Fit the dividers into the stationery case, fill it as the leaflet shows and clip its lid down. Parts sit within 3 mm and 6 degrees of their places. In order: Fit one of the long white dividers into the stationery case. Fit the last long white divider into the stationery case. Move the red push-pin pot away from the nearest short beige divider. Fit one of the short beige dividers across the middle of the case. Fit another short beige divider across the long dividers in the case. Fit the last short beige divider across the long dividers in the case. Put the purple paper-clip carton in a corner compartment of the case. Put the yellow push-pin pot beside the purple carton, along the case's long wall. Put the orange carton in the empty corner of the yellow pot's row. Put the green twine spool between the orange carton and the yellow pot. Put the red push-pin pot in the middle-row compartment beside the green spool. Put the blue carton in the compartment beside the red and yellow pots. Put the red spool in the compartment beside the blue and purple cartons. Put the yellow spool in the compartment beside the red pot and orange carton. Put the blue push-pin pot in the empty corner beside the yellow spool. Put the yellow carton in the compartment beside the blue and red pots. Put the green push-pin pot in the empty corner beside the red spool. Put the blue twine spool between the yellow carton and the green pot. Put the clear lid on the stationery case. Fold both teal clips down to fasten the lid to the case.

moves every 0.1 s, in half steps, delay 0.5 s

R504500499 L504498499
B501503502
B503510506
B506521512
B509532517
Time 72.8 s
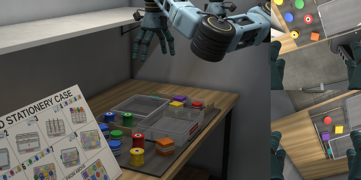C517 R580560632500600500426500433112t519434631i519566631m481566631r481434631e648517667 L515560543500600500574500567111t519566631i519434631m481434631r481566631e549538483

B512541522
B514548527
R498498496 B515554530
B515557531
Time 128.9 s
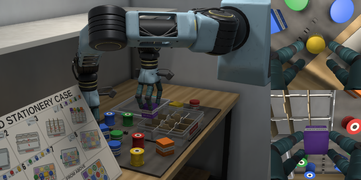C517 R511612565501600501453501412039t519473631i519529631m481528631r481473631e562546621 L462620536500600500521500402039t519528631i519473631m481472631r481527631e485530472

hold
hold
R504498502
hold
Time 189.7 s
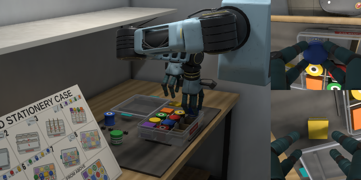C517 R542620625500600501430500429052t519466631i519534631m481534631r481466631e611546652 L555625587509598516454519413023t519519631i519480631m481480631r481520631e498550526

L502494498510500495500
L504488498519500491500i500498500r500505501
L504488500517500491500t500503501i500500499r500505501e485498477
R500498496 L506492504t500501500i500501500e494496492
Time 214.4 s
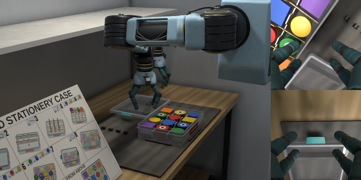C517 R523621667500600500588500453061t519461631i519539631m481539631r481461631e594543648 L506618588500600500400500496054t519535631i519465631m481465631r481535631e490540516

L446510533502546502500
L456512527502538502500
L471508516502526502500
L486504507
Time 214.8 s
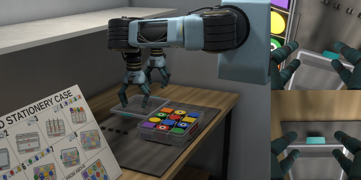C517 R523621667500600500588500453061t519461631i519539631m481539631r481461631e594543648 L496619594501600499403501524059t519538631i519462631m481463631r481538631e493542521

hold
hold
hold
hold
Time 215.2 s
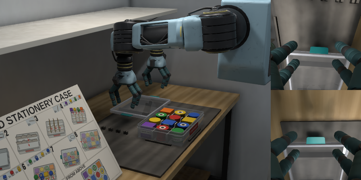C517 R523621667500600500588500453061t519461631i519539631m481539631r481461631e594543648 L488621599501600500411501545061t519539631i519461631m481462631r481539631e497545526

R500522496 L500524498
R500548496500500502500 L500548500
R500568496 L500568500e525536521
R500572496 L502574498e527538522
R500562496 L502564498
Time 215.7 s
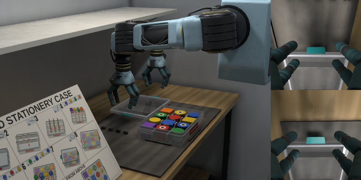C517 R523621667500600500588500453061t519461631i519539631m481539631r481461631e594543648 L487621600500600500412500547061t519539631i519461631m481462631r481539631e497545526

R502548496 L502550496
R502530496 L500530496
R502514496
L500504496
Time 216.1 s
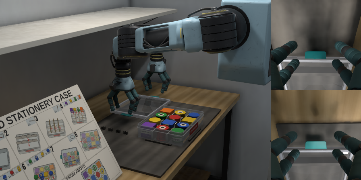C517 R523630666500600499588500453061t519461631i519539631m481539631r481461631e593548646 L487630600500600500412500547061t519539631i519461631m481462631r481539631e500549528

Rt500506500i500494500m500494500r500506500 Lt500494500i500506500m500506500r500494500
Rt500512500i500488500m500488500r500512500 Lt500488500i500512500m500512500r500488500
Rt500512500i500488500m500488500r500512500 Lt500488500i500512500m500512500r500488500
Rt500510500i500489500m500489500r500511500 Lt500489500i500511500m500511500r500489500
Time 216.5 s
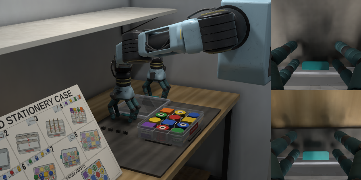C517 R523636666500600499588500453061t519461631i519539631m481539631r481461631e591551645 L487636600500600500412500547061t519539631i519461631m481462631r481539631e502553530

Rt500503499i500494499m500494499r500506499 Lt500497499i500505499m500505499r500495499
Rt500505499i500491498m500490498r500510498 Lt500495499i500509498m500509498r500491498
Rt500504499 Lt500497499m500509498r500491498
Rm500491498r500509498 Lt500494499i500508498m500511498r500489498
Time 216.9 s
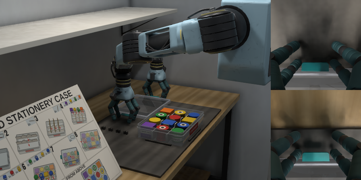C517 R523637666500600500588500453042t519471631i519530631m481530631r481470631e591551645 L487637600500600500412500547043t519529631i519470631m481470631r481530631e502553530

Lt500496499i500505499
hold
R500496496m500493498 L502496496t500503502i500495503m500499501r500501501
R500486496 L502488498t500504502
